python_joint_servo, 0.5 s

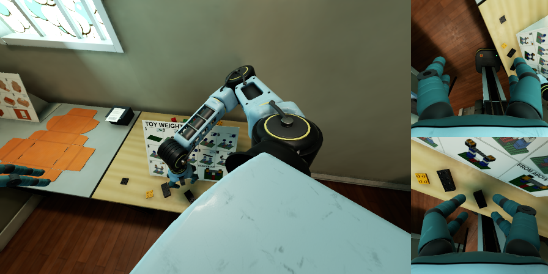R joints 75 54 -108 136 -118 77 31, 286 -154 919, -1 -1 -100, -57 -82 1, 45, tips 19 -31 131, 19 30 131, -19 30 131, -19 -30 131. L joints 111 42 -94 101 -73 97 -31, 458 153 1183, 0 0 -100, 0 -100 0, 112, tips 19 66 131, 19 -66 131, -19 -66 131, -19 66 131. Torso joints 794. Base. Head -52 54. Camera 99 -58 1484, 36 -46 -81, -79 -62 0
right.servo_j([1.303, 0.944, -1.883, 2.373, -2.068, 1.341, 0.549])
right.gripper.move(0.045)
right.move_thumb(0.019, -0.031, 0.131)
right.move_index(0.019, 0.030, 0.131)
right.move_middle(-0.019, 0.030, 0.131)
right.move_ring(-0.019, -0.030, 0.131)
left.servo_j([1.937, 0.732, -1.642, 1.762, -1.271, 1.690, -0.532])
left.gripper.move(0.112)
left.move_thumb(0.019, 0.066, 0.131)
left.move_index(0.019, -0.066, 0.131)
left.move_middle(-0.019, -0.066, 0.131)
left.move_ring(-0.019, 0.066, 0.131)
torso.move(0.794)
base.move(0.000, 0.000, 0.000)
head.move(-0.906, 0.942)

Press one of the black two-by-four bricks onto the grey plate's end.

right.servo_j([1.144, 0.771, -2.045, 2.256, -2.344, 1.235, 0.391])
right.move_index(0.019, 0.031, 0.132)
right.move_middle(-0.019, 0.030, 0.132)
right.move_ring(-0.019, -0.031, 0.131)
left.servo_j([1.936, 0.732, -1.642, 1.762, -1.271, 1.689, -0.533])
head.move(-0.904, 0.941)
